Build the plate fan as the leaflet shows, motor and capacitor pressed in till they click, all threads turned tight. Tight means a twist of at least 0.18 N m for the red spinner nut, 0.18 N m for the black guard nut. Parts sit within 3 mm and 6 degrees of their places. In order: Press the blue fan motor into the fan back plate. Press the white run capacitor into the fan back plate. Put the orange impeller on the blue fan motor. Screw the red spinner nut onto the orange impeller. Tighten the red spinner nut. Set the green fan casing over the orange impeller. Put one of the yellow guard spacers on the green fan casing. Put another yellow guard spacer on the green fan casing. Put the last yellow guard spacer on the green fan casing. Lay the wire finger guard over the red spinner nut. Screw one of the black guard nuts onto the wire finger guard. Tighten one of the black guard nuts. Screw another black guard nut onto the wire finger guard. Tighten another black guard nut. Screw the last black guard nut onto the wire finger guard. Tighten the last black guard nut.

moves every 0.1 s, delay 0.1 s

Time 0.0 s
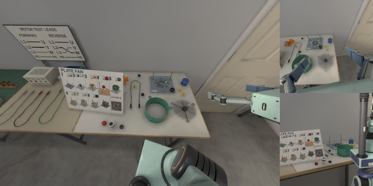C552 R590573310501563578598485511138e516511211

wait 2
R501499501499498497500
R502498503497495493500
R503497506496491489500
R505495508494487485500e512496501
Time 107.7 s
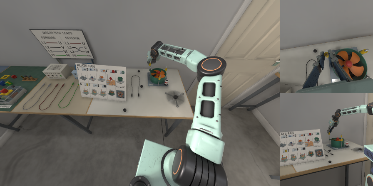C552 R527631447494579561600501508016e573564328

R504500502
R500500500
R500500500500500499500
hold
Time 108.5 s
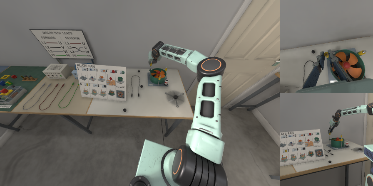C552 R528632448496579561600500508016e573564328

R500505500
R500505500
R500505500
R500505500
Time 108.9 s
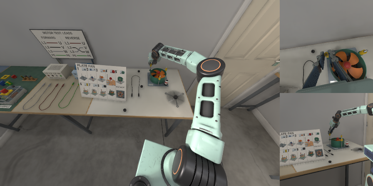C552 R528635447495579562600500508016e573565328

hold
R500501500
hold
hold
R501513500500500501500
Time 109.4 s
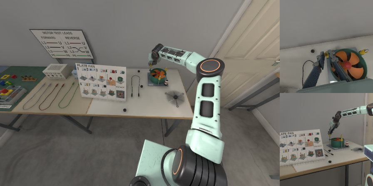C552 R528636448495579562600500508016e573566328

R501524500
R500525501e502514503
R500517500500500500513
R501509500
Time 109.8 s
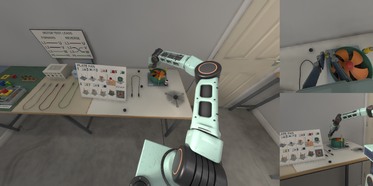C552 R528644448495579561600501508017e574570329

R500503500
hold
hold
hold
R500482500
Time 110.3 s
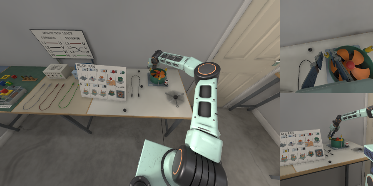C552 R528646448495579562600501508030e574571330

R502465499500500500528
R509463496
R518473493499501500500e514487489
R531485484499503500500e525487483
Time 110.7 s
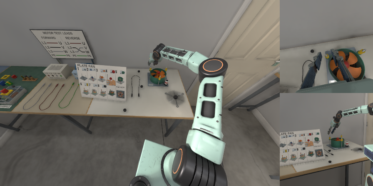C552 R531633447495579562600500507046e575565328

R540495473499504500500e534485476
R543503464499505500500
R543508459499506500500
R539512456498506500500e530481467
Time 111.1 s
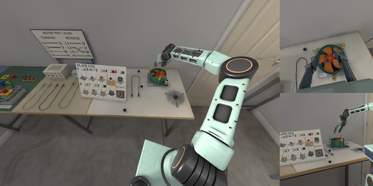C552 R548632434499579561600500501058e588557318

R536513453498507500500e527484467
R534515452498507500500e523484466
R532516451498507500500e520485467
R530518450498507500500e518487468
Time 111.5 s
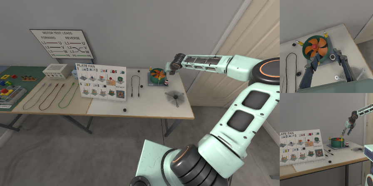C552 R564637413505580560600500491058e600549303

R529519449497507500500e517490468
R526521450497506500500e516494469
R523523451498505500500e516499471
R521528453499504500500e518505473
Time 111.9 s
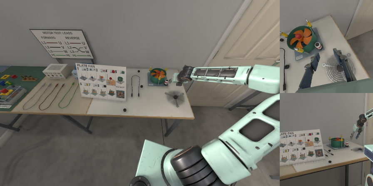C552 R576646391511581557598500481058e608545288

R517530459499503500500e519511477
R511527473e515516487
R505522486
R502513494
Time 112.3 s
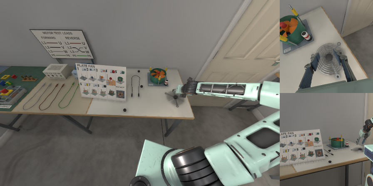C552 R583658376513582556597500478058e616550278

R500504499
hold
hold
R500511498500499501500
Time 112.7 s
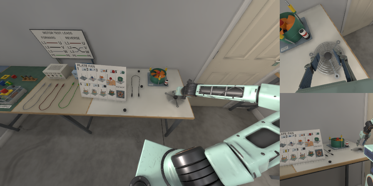C552 R583660375513582556597500478058e617552278

R499522497500498501500
R500523499
R500517502
R500509502
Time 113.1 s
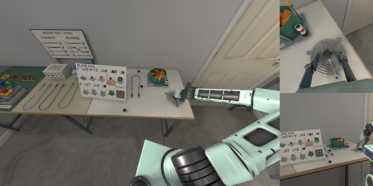C552 R583668374511582556598501479058e619558279

hold
hold
R500500500500500500466
R500500500
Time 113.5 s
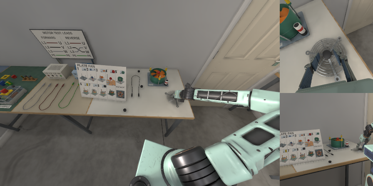C552 R583669375511582556598501479058e619560281

hold
hold
hold
hold
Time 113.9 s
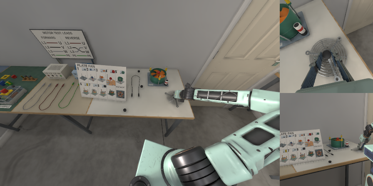C552 R583670375511582556598501479034e619560281

hold
hold
R500482501e496486495
R500463504e489468492
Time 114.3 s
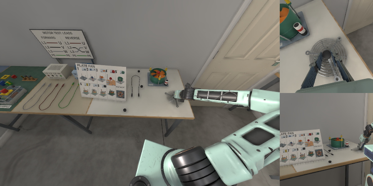C552 R583669375511582556598501479034e619560280

R497452512e480457497
R494449524500500499500e475459504
R491453535e475469513
R488458543e478482520
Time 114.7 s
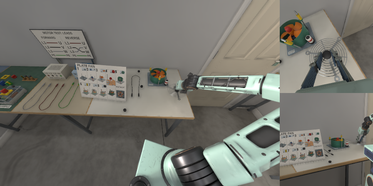C552 R581648383512582556598500479034e612544279

R485465548e481494526
R482471551e482503532
R479478552e482510536
R476482553e480514539
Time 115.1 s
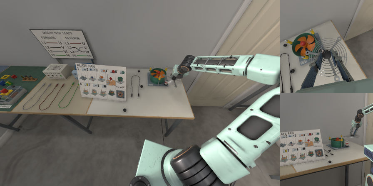C552 R574633404512582555598500479034e603540291

R472487552e476517541
R468492550e472519541
R464499546e468520540
R462504537502500499500e468518534
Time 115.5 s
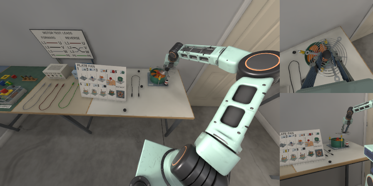C552 R561628426511583555598500479034e592548309

R468507524e475514524
R477509511
R489507503
hold
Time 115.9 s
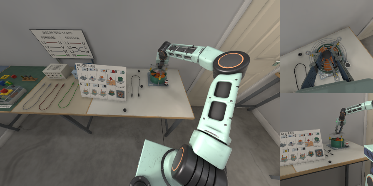C552 R548631435512582556598500479034e581554320

hold
hold
R500500500
R500502501499499501500
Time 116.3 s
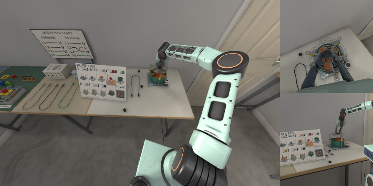C552 R548632435512582557598500479034e580554321

R500504501
R500505501499500501500
R500505500
R500505500
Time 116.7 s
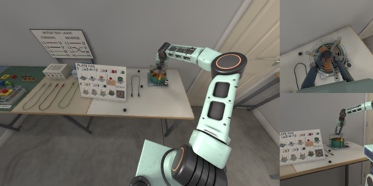C552 R548633436510583555598501480034e581556321

R500506500
R500506500
R500505500
R500505499
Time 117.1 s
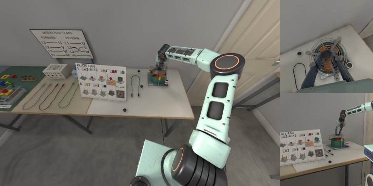C552 R548636436511583555598501480034e581557322

R500505499
R500505500
R500505500
R500505500
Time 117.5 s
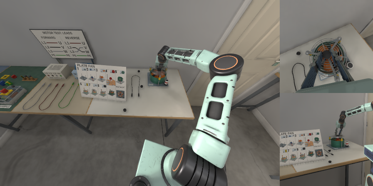C552 R548639436510583555598501480034e580557322

R500503500
hold
hold
R500502499500500500514
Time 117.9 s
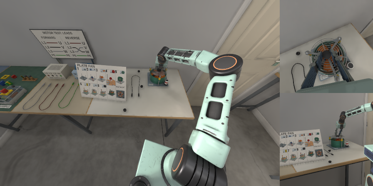C552 R548639436511582556598501480034e580558322

hold
R500501500
hold
hold
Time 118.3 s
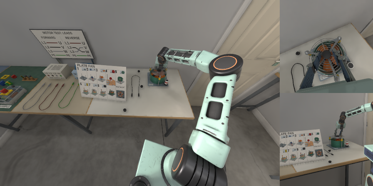C552 R548640436511582556598501480048e580558322

hold
R497488497499499500496
R493478492e502489494
R485481481498499500500e503486492
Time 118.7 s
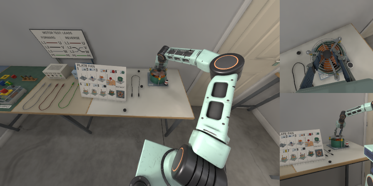C552 R547636435510583555598501481046e580557322

R476494472496498501500
R467502463494496501500
R462507456492494501500e499490495
R461509453490493501500
